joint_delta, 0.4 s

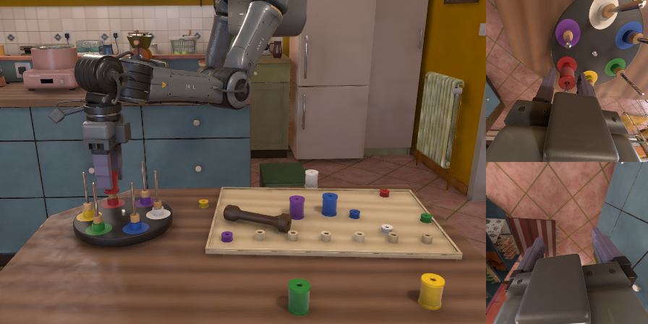R joints 11 0 2 89 0 -100 -2, 497 -261 838, 0 0 -100, 0 -100 0, 94. L joints 28 18 27 73 7 -106 119, 511 561 937, 0 0 -100, 37 93 0, 44. Torso joints 498. Base. Camera 483 1438 1247, -26 -91 -31, -96 28 -1

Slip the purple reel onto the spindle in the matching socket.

R498500500502500500500500 L451485556673457460510500 B500500500
